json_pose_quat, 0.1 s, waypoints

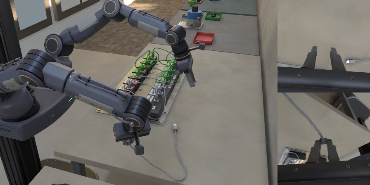R 574 -205 114, -30 40 -87, -80 -60 0, 15. L 727 191 169, 39 3 -92, 7 -100 0, 30. Base. Camera 858 -917 754, -28 82 -50, 95 32 0
{"right": {"position": [0.574, -0.205, 0.114], "rotation": [0.114, -0.865, 0.430, 0.231], "gripper": 0.015}, "left": {"position": [0.727, 0.191, 0.169], "rotation": [0.009, -0.979, -0.035, -0.199], "gripper": 0.030}, "base": [0.000, 0.000, 0.000]}

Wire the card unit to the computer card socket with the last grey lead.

{"right": {"position": [0.575, -0.227, 0.133], "rotation": [0.125, -0.843, 0.472, 0.226], "gripper": 0.000}}
